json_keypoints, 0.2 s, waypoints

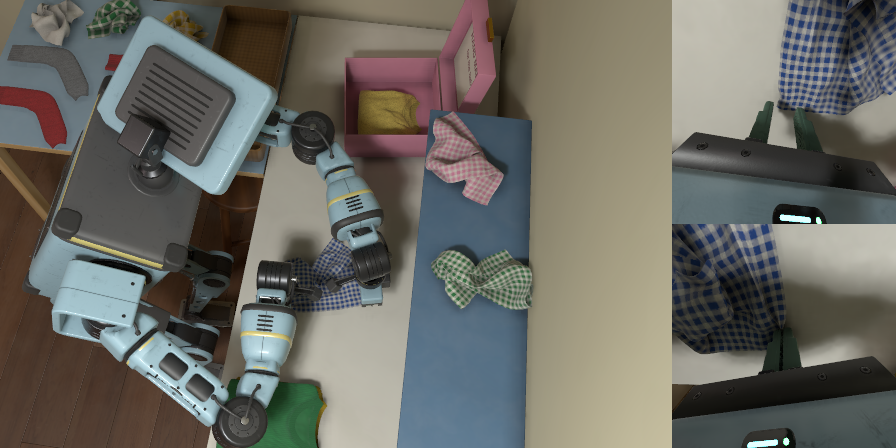R 363 -99 793, 0 2 -100, 23 -97 -2, 2. L 564 -48 823, 1 3 -100, -21 98 3, 30. Base. Camera 578 -639 2399, -7 43 -90, 99 13 -1
{"right": {"points": [363.5, -102.3, 913.1, 360.8, -88.9, 793.4, 365.8, -110.0, 792.9]}, "left": {"points": [562.0, -51.7, 943.4, 558.3, -23.7, 824.1, 568.9, -72.3, 822.8]}, "base": [0.0, 0.0, 0.000]}

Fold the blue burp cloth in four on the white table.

{"right": {"points": [363.5, -102.5, 910.1, 361.0, -90.0, 790.3, 365.6, -109.7, 789.9]}, "left": {"points": [562.3, -47.8, 933.4, 558.4, -19.7, 814.2, 569.0, -68.3, 812.8]}, "base": [-0.1, 0.0, 0.000]}
